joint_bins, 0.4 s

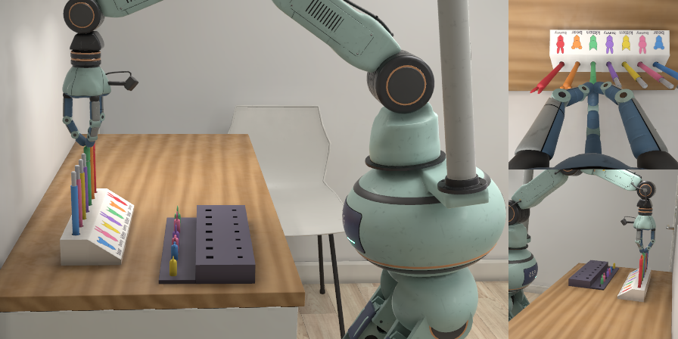R joints 2 39 66 0 66 -62, 609 -27 194, 1 0 -100, 51 86 0, 0, tips 0 -7 148, 7 4 148, -8 4 147. Torso joints 276. Base. Camera 414 1594 558, -9 -96 -26, -100 9 2

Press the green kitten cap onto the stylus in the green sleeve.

128 133 129 128 123 128 0 128 132 126 121 124 124 133 126 124 128 128 128 128
